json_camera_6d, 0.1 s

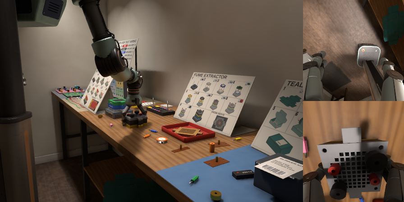R -92 109 1257, 0 98 18, 86 -10 51, 98, tips 0 -58 146, 12 57 147, -12 57 147. L -758 -100 1281, 0 98 18, 99 2 -13, 126, tips 0 75 145, 12 -74 147, -12 -74 147. Base. Camera 350, 0 -98 -18
{"right": {"position": [-0.092, 0.109, 1.257], "rotation": [-0.518, -0.150, 0.842, 0.855, -0.095, 0.509], "gripper": 0.098, "thumb": [0.000, -0.058, 0.146], "index": [0.012, 0.057, 0.147], "middle": [-0.012, 0.057, 0.147]}, "left": {"position": [-0.758, -0.100, 1.281], "rotation": [0.135, -0.175, 0.975, 0.991, 0.021, -0.134], "gripper": 0.126, "thumb": [0.000, 0.075, 0.145], "index": [0.012, -0.074, 0.147], "middle": [-0.012, -0.074, 0.147]}, "base": [0.000, 0.000, 0.000]}

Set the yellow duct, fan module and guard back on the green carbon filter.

{"right": {"position": [-0.092, 0.108, 1.256], "rotation": [-0.518, -0.150, 0.842, 0.855, -0.096, 0.509], "gripper": 0.078, "thumb": [0.000, -0.034, 0.146], "index": [0.012, 0.039, 0.148], "middle": [-0.012, 0.039, 0.148]}, "left": {"position": [-0.758, -0.100, 1.281], "rotation": [0.135, -0.176, 0.975, 0.991, 0.021, -0.134], "gripper": 0.126, "thumb": [0.000, 0.075, 0.145], "index": [0.012, -0.074, 0.147], "middle": [-0.012, -0.074, 0.147]}, "base": [0.000, 0.000, 0.000]}
